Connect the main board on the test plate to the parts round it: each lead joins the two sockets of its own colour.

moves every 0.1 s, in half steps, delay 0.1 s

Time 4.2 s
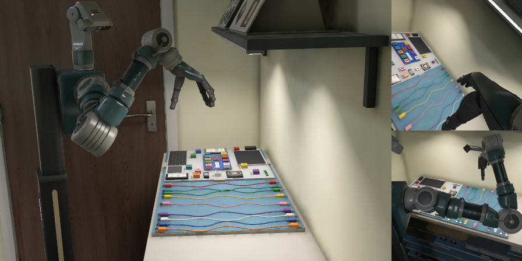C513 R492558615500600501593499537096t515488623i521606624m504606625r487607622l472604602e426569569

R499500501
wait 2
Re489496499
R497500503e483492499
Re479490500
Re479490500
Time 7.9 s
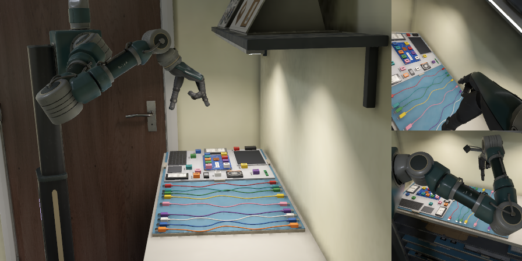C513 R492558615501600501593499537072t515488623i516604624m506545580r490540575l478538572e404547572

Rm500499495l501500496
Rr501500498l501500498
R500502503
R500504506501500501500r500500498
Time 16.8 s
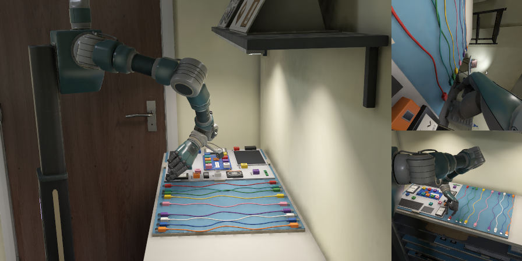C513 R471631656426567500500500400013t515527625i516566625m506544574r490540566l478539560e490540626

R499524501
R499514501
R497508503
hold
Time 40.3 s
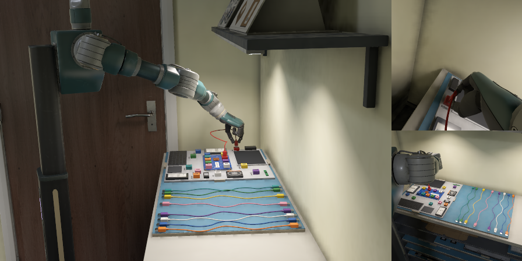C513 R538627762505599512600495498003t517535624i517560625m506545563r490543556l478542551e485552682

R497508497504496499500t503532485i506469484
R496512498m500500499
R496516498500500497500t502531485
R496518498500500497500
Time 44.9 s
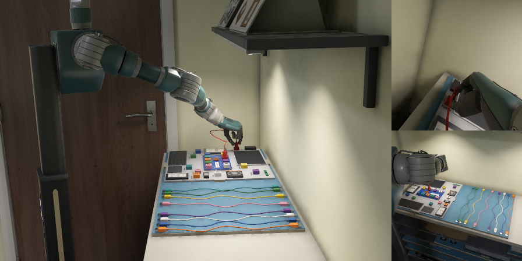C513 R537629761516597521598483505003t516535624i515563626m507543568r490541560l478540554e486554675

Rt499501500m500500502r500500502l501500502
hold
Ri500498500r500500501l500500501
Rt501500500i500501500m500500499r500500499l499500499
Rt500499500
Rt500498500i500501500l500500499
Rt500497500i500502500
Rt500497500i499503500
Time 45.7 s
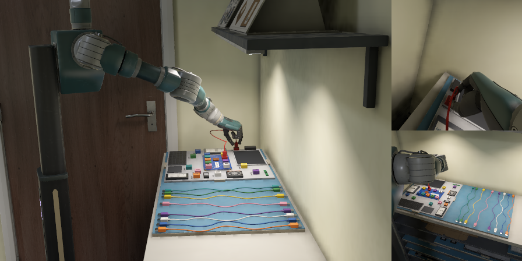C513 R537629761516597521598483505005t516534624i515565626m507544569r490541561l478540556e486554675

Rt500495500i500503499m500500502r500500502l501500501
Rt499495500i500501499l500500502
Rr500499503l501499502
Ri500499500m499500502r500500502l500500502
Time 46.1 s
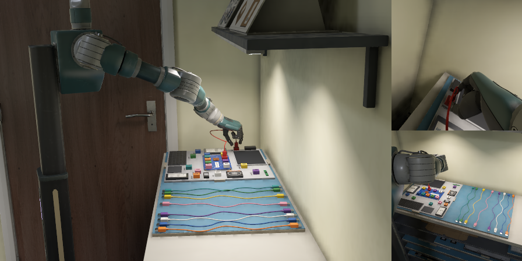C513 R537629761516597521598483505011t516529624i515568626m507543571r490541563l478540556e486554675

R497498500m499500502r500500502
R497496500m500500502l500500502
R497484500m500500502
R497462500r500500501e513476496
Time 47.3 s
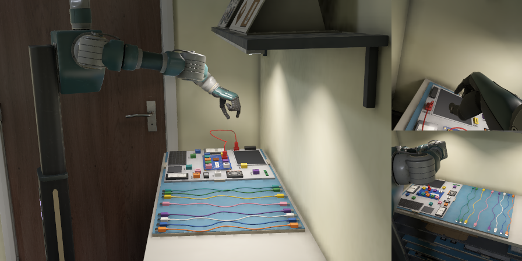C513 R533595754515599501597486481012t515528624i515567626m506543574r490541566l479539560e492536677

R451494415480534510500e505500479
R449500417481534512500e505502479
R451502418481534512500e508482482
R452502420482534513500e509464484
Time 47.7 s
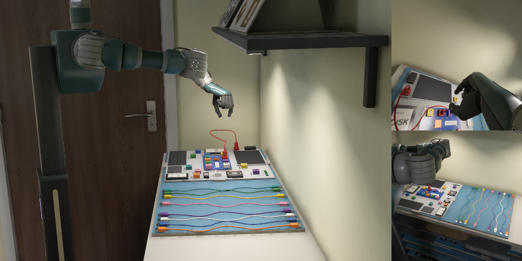C513 R523592737506599486591488461012t515528624i515567626m506543574r490541566l479539560e493534672

R455500420484536515500e509454484
R456500418484536515500e508452482
R456500418483534518500e507448481
R456500418485534519500e507450481
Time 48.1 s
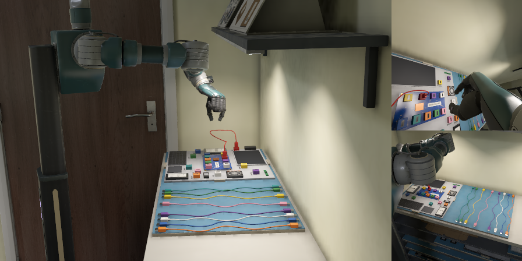C513 R513592720492596475580491441012t515528624i515567626m506543574r490541566l479539560e495526668

R458502420486536518500
R456504418489536518500
R455506417490534519500
R455510414490534519500
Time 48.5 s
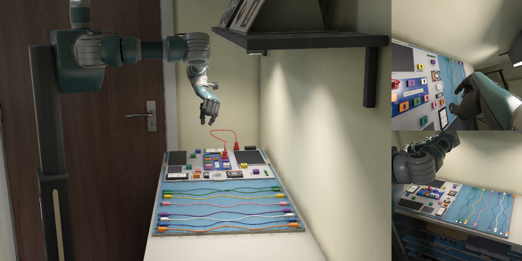C513 R504592703473592470565494424012t515528624i515567626m506543574r490541566l479539560e496520660

R455516414489534521500
R454522415492534521500
R452532414495534521500
R454538413495534521500
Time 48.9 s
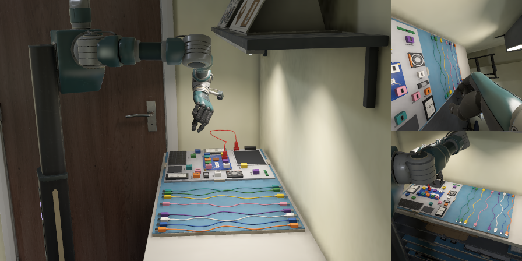C513 R494595685454585474545497411012t515528624i515567626m506543574r490541566l479539560e497522646

R454546413495534521500
R454554413497534521500e495462461
R452560414499532520500e496458471
R458562417499530517500
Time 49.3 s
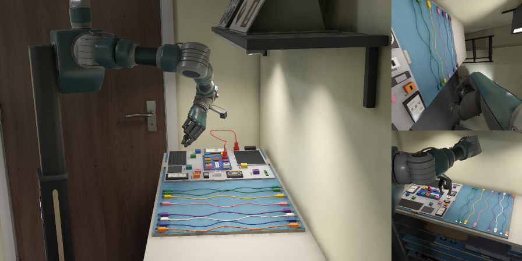C513 R484605667436575485523500403012t515528624i515567626m506543574r490541566l479539560e494524632

R458570420501526516500
R463570429501518513500
R468562443501510507500
R473554457e483536469
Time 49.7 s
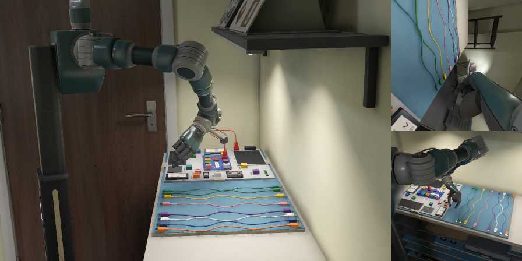C513 R475619651426567498504502400012t515528624i515567626m506543574r490541566l479539560e491528622

R478542469e486534478
R483530478e489524485
R491518487e495514494
hold
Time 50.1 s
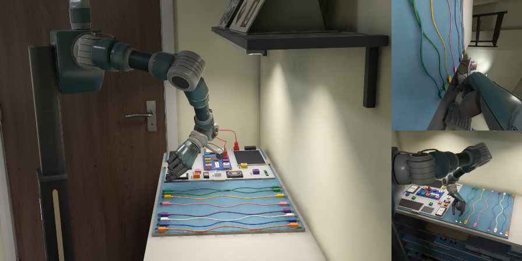C513 R471628643425566499502502400012t515528624i515567626m506543574r490541566l479539560e488534617

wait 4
R499500501
hold
hold
hold
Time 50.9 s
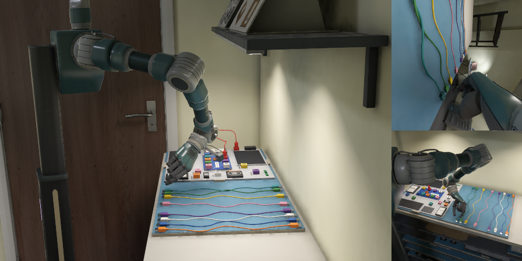C513 R471629643425567499502502400012t515528624i515567626m506543574r490541566l479539560e488535617

R498506510499502499500
R499516517
R499522517496502498500
R498522513
R497518505
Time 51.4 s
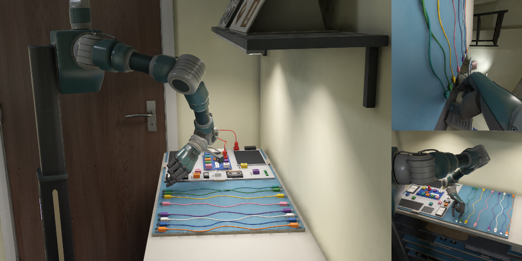C513 R471632645426567499501500400012t515528624i515567626m506543574r490541566l479539560e489537620

R497512503
R499508501
R498504504
R497502508
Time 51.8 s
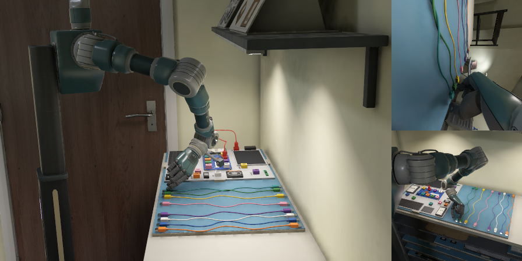C513 R471635646426567499501500400012t515528624i515567626m506543574r490541566l479539560e489539622

R498500513
R498500515i500498499
R498500515
R497494511
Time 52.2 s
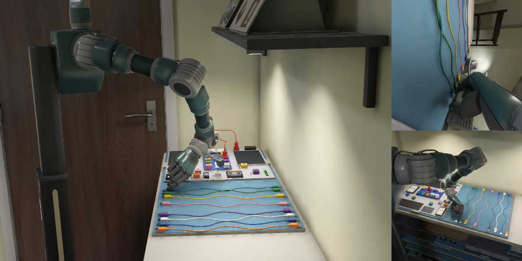C513 R471635648426567499501500400013t515528624i515568626m506543574r490541566l479539560e489540624

R497484503
R499472496
R499466493
R500474492
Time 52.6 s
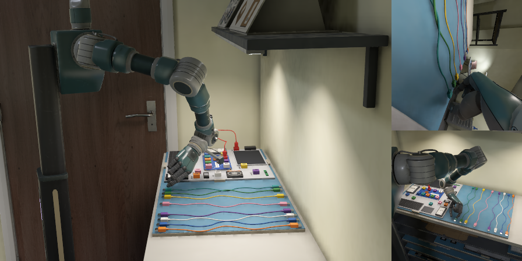C513 R471633649426567499501500400012t515528624i515566625m506543574r490541566l479539560e489538623

R503486489
hold
hold
R497500500
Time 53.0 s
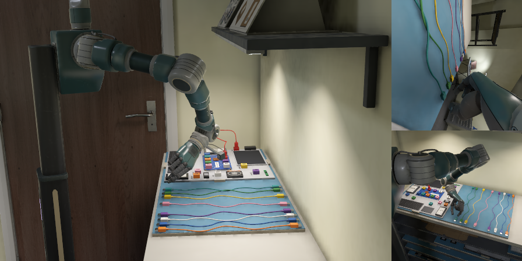C513 R472629647426567499501500400012t515528624i515566625m506543574r490541566l479539560e489536620

hold
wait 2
R499512499500504500500
R500526497500508500500
R500532497500508500500
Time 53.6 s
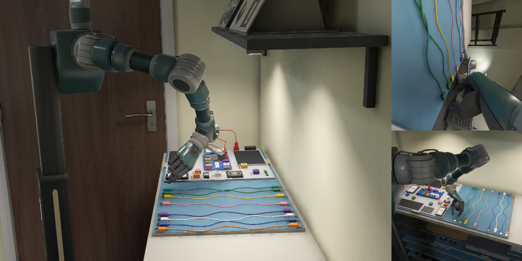C513 R472630646426567500500500400012t515528624i515566625m506543574r490541566l479539560e489536620

R501530499500506500500
R499522501e502510511
R499514501
hold
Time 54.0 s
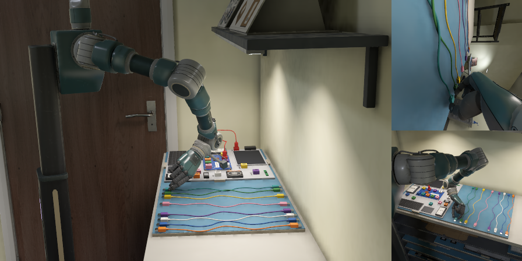C513 R473636646426567503496500400012t515528624i515566625m506543574r490541566l479539560e489540622

hold
hold
R497500503499502499500t500504500i500497500
hold
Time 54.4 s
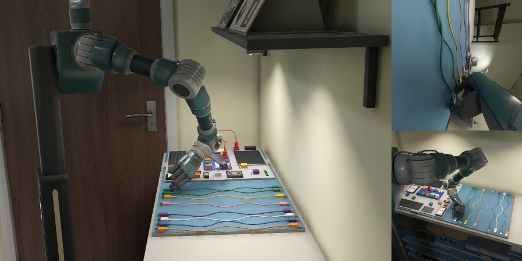C513 R473637646426567503496500400012t515528624i515566625m506543574r490541566l479539560e489540622

Ri500496500
Rt500504500i500496500
Rt500504500i500496500
Rt500504500i500496500
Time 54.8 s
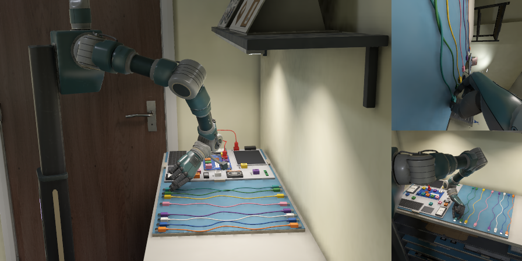C513 R473637646426567503495499400006t515532624i515562625m506543574r490541566l479539560e489541623

Rt500501500i500499500
Rt501505498i501495498m500500499r500500499l500500499
Rt501509497i501491497m500500497r500500497l501500497
hold
Rt501509497i502491497m500500497r500500497l501501497
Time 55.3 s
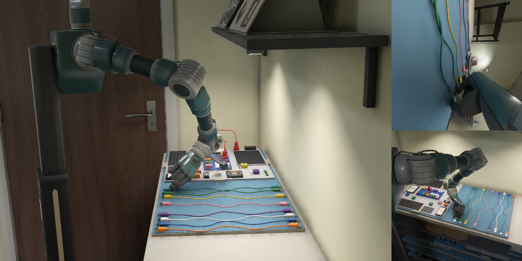C513 R473637646426567503495499400003t515533624i516560625m506544572r491541564l479539558e489541623

Rt501507498i501493498m500500497r499500497l501500497
Rt500504499i500496499m500500497
Rm500500497r500500497l500500498
Rm500500497r500501498l500501499
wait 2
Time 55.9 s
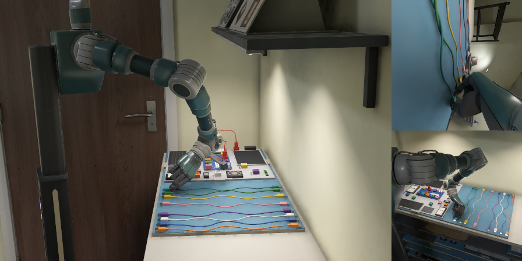C513 R473637646426567503495499400004t515533624i516560625m506544567r490541559l479540554e489541623

R505486509500496497500t501506498i501494498
R513474518500492494500t501507498m500501499r500501499l500501499
R520466528501482486500i501493498m500501498r500501498
R520466531501474480500l500501498
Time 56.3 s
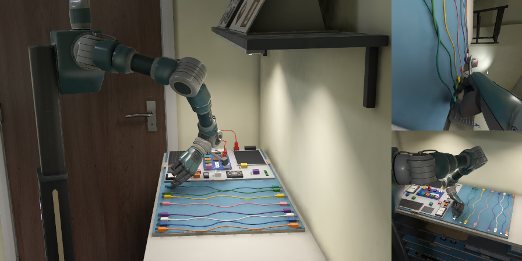C513 R475634648428569501499500400004t515533624i516560625m506544566r490542559l479541553e489539623

R520468531501470477500
R518470529503470476500
R518474529504468478500
R515476529507468478500
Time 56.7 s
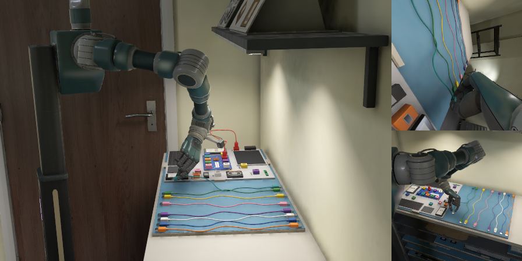C513 R480628654442580488520500402004t515533624i516560625m506545565r490542557l478541552e492533626

R515478529507470478500
R514480528507470478500
R514482528508470479500e501492501
R513482526511470479500e499494496
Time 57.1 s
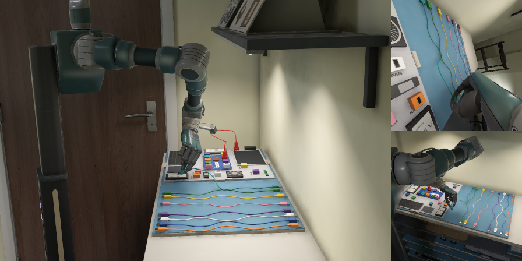C513 R484625658457588481539499408004t515533624i516560625m506545565r490542557l478541552e493528630

R511484525511470479500e500492497
R511484528512468481500e500490494
R508486530514468482500e496502487
R507486529515470481500e494506481
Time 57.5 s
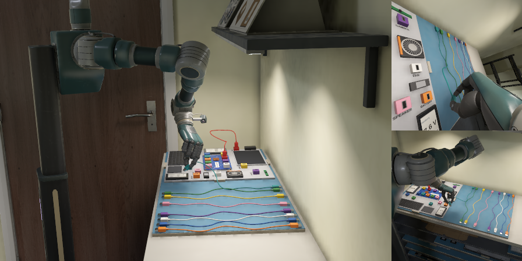C513 R488621665477595482561500421004t515533624i516560625m506545565r490542557l478541552e493527629

R506488527517470482500t501508498i501492498m500500499r499501499e493506477
R507488529518470484500t501507498i501493498e489514472
R505490530518468484500e488516468
R504492529518470484500t500508498e485520465
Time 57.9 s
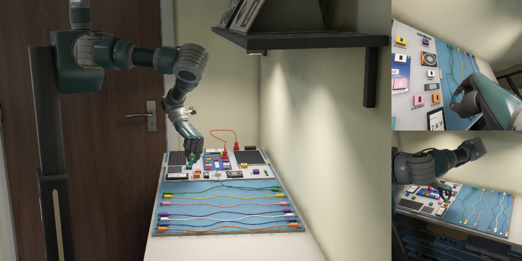C513 R491619671492599490577500436004t515533624i516560625m506545564r490543557l478541552e492529625

R501492531519470485500t500507499e485516462
R498494531519470488500t500508498e481520458
R497494532520468490500t501507498e481514461
R494496532522468491500t501508498i501492498e478514461
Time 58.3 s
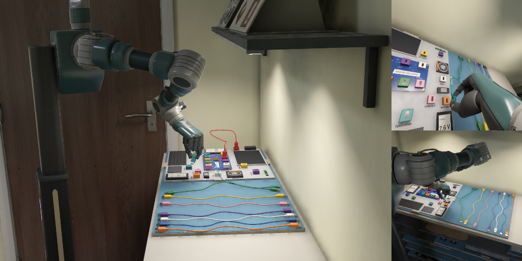C513 R492617677502600503589499454004t515533624i516560625m506545564r489543557l478541552e489533618

R491498535522470491500t501507498i501493498e477518456
R488498535523470493500i501492498e478510461
R487498536523468493500t501509497i502490496m500500499
R485500537524468494500t501511497i502488496l500500499
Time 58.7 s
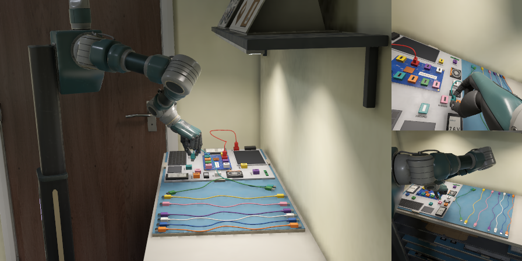C513 R491617685506598520597499475004t515534624i516560625m506545564r489543557l478541552e485536611

R484504536523472496500t500506498i501493498r500500499e479508465
R483506534520474498500t500509498i501492498e476516465
R483508532516480499500t500507498i501493498
R483512532510488499500t501508498i502491497
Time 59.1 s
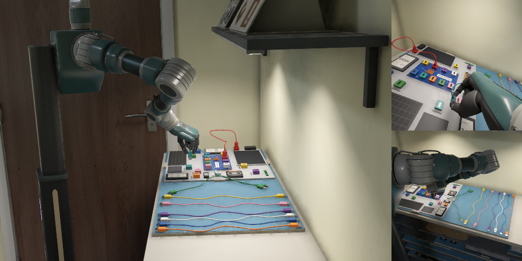C513 R488617692503594534600499493004t515534624i516560625m507545563r490543556l478541551e481538606

R486518526506494500500t501506498i501493498
R489522518
R495514507501500499500t500507498
Rm500500501l501500501
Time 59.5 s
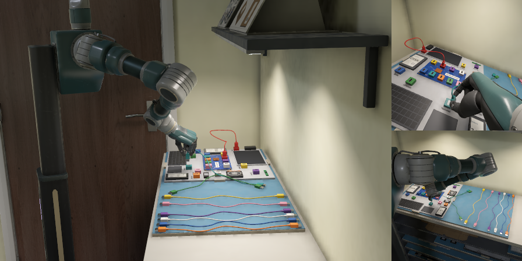C513 R486621697501592539600499499004t515533624i516560625m507545563r490543556l478541551e481542608

hold
hold
R497500508
R498502515499500499500
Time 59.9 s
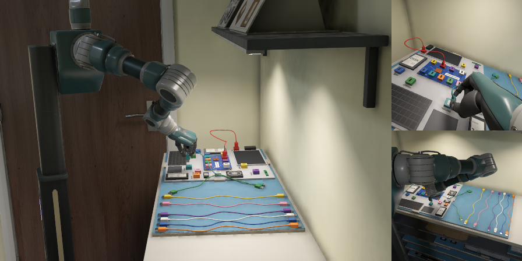C513 R486621697502592539600499499004t515533624i516560625m507545563r490543556l478541551e481542608

R500506518
R500510518499500496500
R499512514
R497514508e505506514
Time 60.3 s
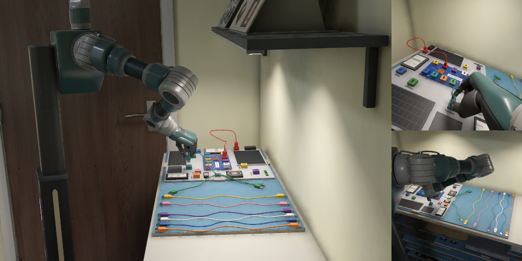C513 R486623701503592538600497499004t515533624i516560625m507545563r490543556l478541551e483545612

R497512505500502497500
R497508503
R499506501
R499504501
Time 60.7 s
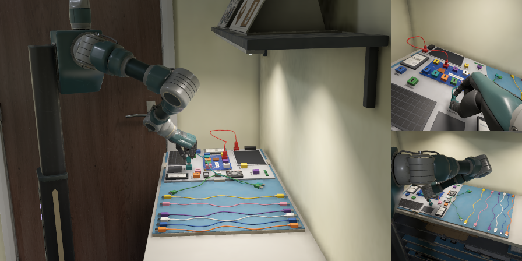C513 R486625702505592538600496498004t515533624i516560625m507545563r490543556l478541551e483546614

hold
R494502503
R496502501
R497502500497498500500
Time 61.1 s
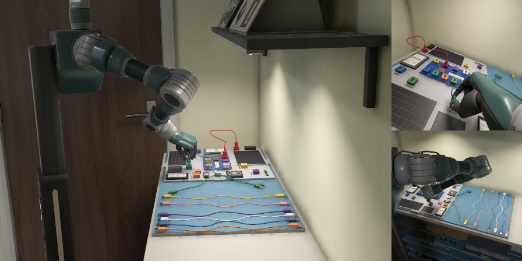C513 R486626702505592538600496498004t515534624i516560625m507545563r490543556l478541551e483547615

R499502499489498499500
R499502499479496500500
R499500499475496499500t500508498i501492498
R499502496472496498500t501510497i502490497
